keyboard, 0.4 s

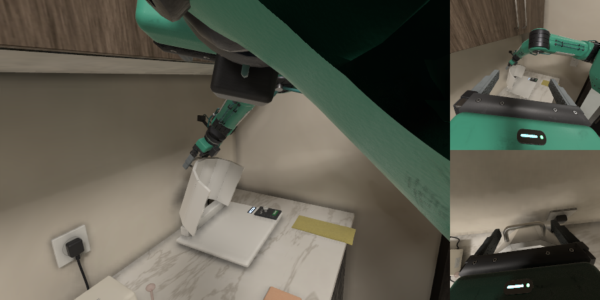R -130 270 904, -58 73 36, 51 -1 86, 110. L 25 -24 237, 5 13 99, 96 25 -9, 110. Camera 561, -1 25 97, 100 6 0

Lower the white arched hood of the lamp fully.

R> x27 L> s1
